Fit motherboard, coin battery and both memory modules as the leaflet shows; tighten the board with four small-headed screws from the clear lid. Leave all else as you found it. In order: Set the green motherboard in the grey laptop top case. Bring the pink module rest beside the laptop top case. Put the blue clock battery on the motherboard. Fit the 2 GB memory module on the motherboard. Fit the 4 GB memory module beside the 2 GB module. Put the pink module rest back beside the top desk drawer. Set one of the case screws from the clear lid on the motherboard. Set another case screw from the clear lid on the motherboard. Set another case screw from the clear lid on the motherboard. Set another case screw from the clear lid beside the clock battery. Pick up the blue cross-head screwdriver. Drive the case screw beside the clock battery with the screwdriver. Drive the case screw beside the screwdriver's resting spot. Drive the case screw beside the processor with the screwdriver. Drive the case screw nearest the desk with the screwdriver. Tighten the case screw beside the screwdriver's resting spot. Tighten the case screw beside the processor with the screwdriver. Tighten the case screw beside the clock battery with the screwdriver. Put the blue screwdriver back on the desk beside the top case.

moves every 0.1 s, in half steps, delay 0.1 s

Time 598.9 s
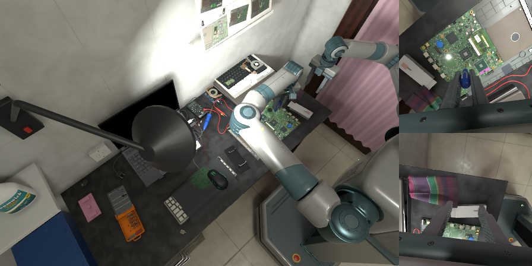C562 R640750443500600500563500422060e721704444 L591757419500600500401500486019e534683356

L497504496500588500500
L497504496500562500500
hold
hold
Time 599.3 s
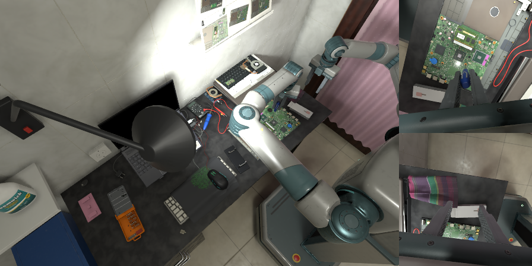C562 R640750443500600500563500422060e721704444 L591757419500600501407500538019e534683355

hold
hold
L500498498
L500494498500492500500
L500492498500452502500
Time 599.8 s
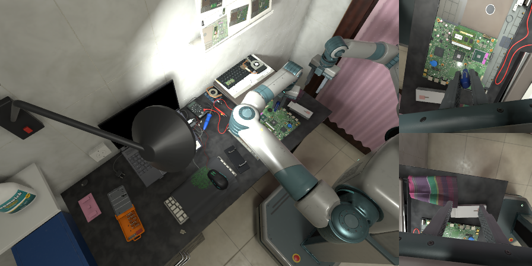C562 R640750443500600500563500422060e721704444 L591757419500600500409500541019e534683355

L502492498500408502500e509490507
L504494497500378500500e509490507
L502496498500368500500
L502498498500366500500
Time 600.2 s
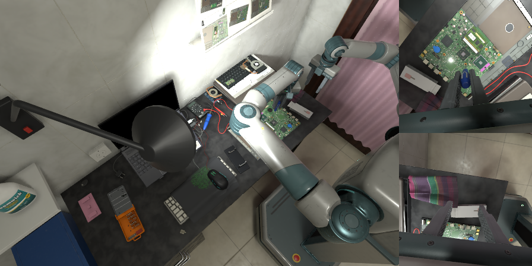C562 R640750443500600500563500422060e721704444 L591757419499600500401499487019e535681356

L500496498500366500500e505498503
L502498498500366500500
L500498500500366502500e504492501
L500498500500366502500
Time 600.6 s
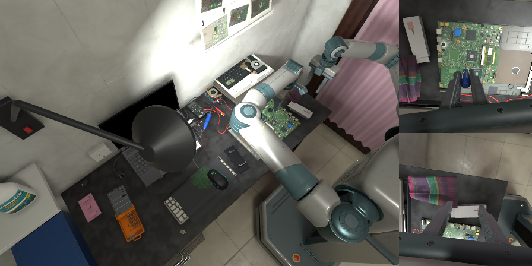C562 R640750443500600500563500422060e721704444 L591757419500600499444499417019e535681356

L500496500500366502500
L500498500500366500500e502492500
L500498500502366500500
L498498498500364500500
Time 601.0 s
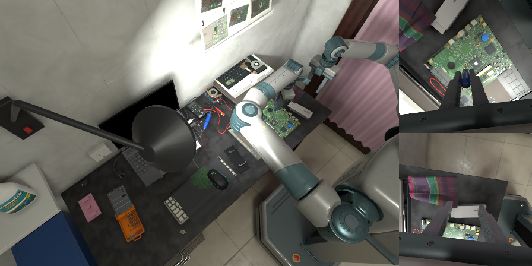C562 R640750443500600500563500422060e721705444 L591757420500600499524499403019e535679356

L500498498500364500500
L498498498500364500500e505492503
L498498498500366500500
L498496498500366500500
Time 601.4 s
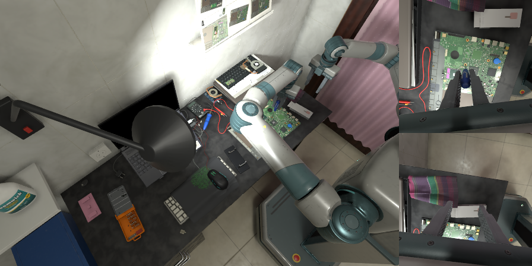C562 R639750443500600500563500422060e721705444 L591757420500600500589499454019e535678356

L497498496500366500500e502488500
L497498496500366500500
L497498496500366500500
L499496494500364500500
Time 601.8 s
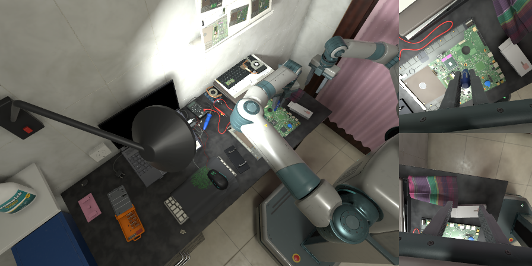C562 R640750443500600500563500422060e721704444 L590757420501600500594499535019e535675356

L499498494500364500500e504486501
L499498494500366500500
L499498496500366500500
L501498496500366500500e509482503
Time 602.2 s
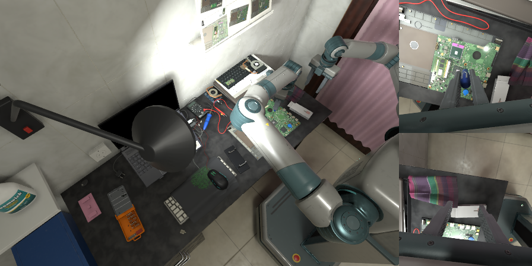C562 R640750443500600500563500422060e721704444 L590757419500600500536500593019e535673356

L501498496500372502500
L499496496500412502500
L499498496502456500500
L499498496
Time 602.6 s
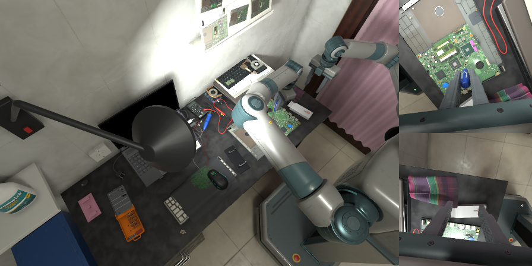C562 R640750443500600500563500422060e721705444 L590757419500600500469500595019e537669356

hold
L500498498500500500500
hold
hold
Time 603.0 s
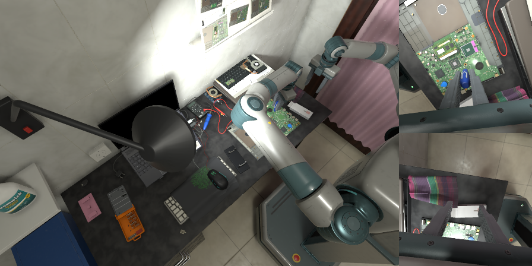C562 R639750443500600500563500422060e721705444 L590757419500600501467499594019e536669355

L502498498
hold
L502500498498500500500
hold
hold
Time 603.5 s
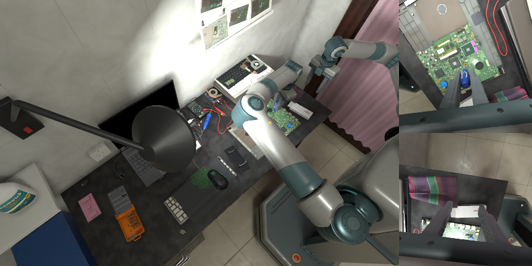C562 R640750443500600500563500422060e721705444 L590757419500600500467500594019e537669356

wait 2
L499496496
L500494498
L500494498
hold
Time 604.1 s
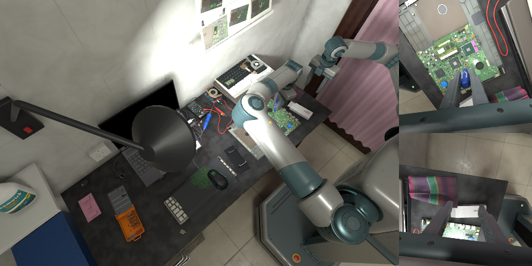C562 R640750443500600500563500422060e721705444 L590757419500600500467500594019e537669356

L499500496
hold
L499502496
L500500498
hold
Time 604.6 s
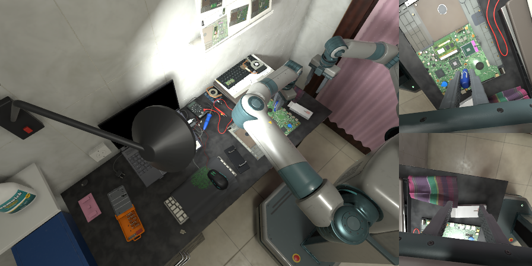C562 R640750443500600500563500422060e721705444 L590757419500600500467500594019e537669356

hold
hold
L500500498
L500502498
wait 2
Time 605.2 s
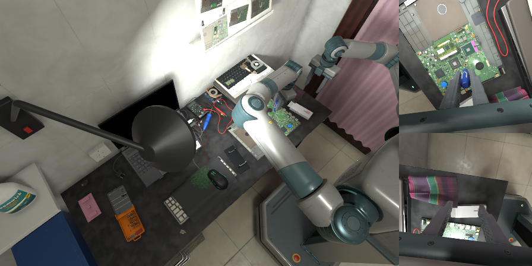C562 R640750443500600500563500422060e721705444 L590757419500600499467500594019e537670356

hold
L499500496
L499502496502508500500
L500502498502546500500
L500502498500592500500
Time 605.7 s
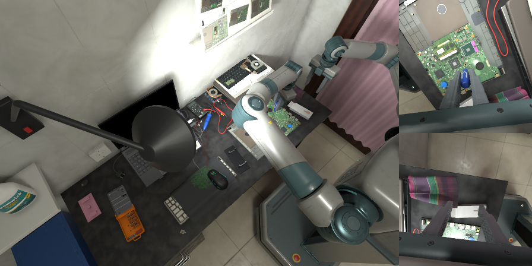C562 R640750443500600500563500422060e721705444 L590758419500600500468500595019e537670356

L500502500500624500500e498522502
L500502500500634500500
L500502500500636500500
L500502500500636500500e498518500
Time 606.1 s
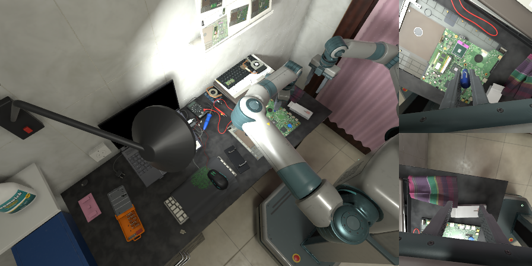C562 R640750443500600500563500422060e721705444 L590758420500600500532500595019e536673356

L500502500500638500500
L500502500500638500500
L502502500502638500500e498516500
L502502500502638500500
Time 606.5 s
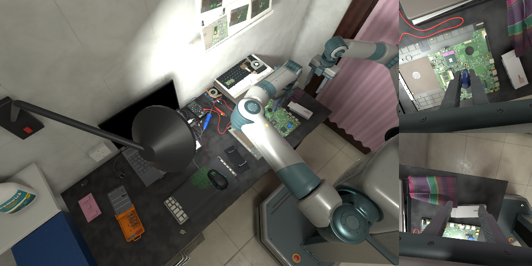C562 R640750443500600500563500422060e721705444 L591758420500600500592500539019e536676356

L502502500502638500500
L502500498500636500500e503516504
L502500498500636500500
L502500498500636500500e500512500
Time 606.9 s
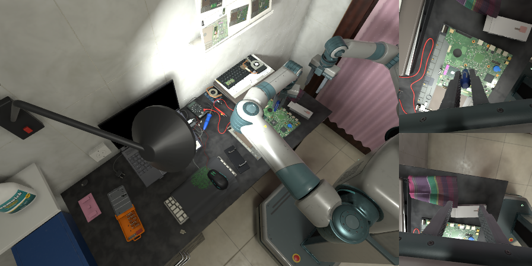C562 R640750443500600500563500422060e721704444 L591758420500600500590500456019e535678356

L501500496502636500500
L501500496502636500500e498510498
L501500496502638500500
L502500498500638500500e502508502
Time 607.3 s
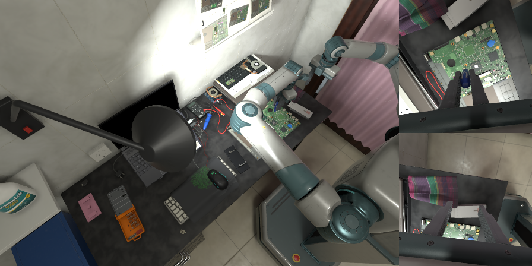C562 R640750443500600500563500422060e721705444 L591758420500600500527500404019e535680356

L500500498500636500500
L499500496500636498500
L499500496502636498500e498512500
L499500496502636498500
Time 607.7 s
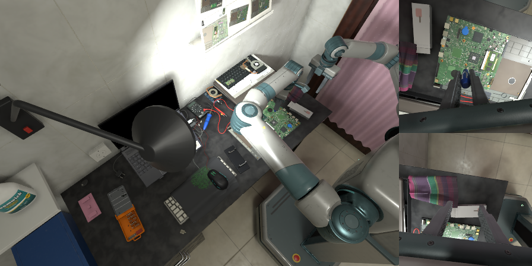C562 R640750443500600500563500422060e721704444 L591758419500600499445499417019e535681356

L499500496502636498500
L499500496502636498500e495508497
L498500498500634498500
L500500498500598498500
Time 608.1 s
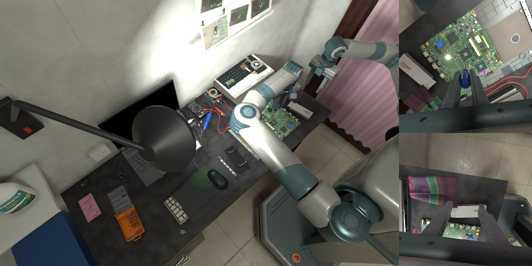C562 R639750443500600500563500422060e721704444 L591758419500600499401500487019e535682356

L500500498502552500500
hold
hold
hold
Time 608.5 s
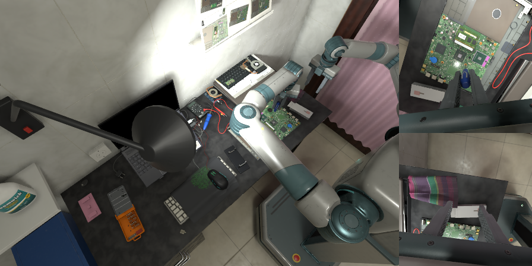C562 R640750443500600500563500422060e721704444 L591758419499600500405499530019e535682356

hold
L500496498
L500492498500492500500
L502492498500452500500
L502494498500408500500e502492500
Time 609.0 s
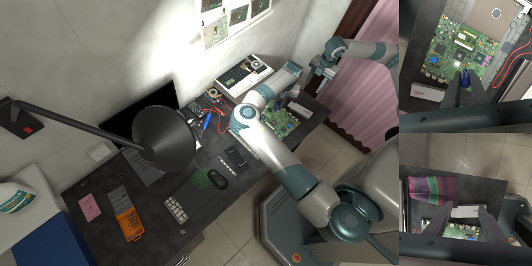C562 R640750443500600500563500422060e721704444 L591757419499600500404500529019e534682356

L502496498502376500500
L502496498502368500500
L502496498500366500500e505496503
L502498500500364500500
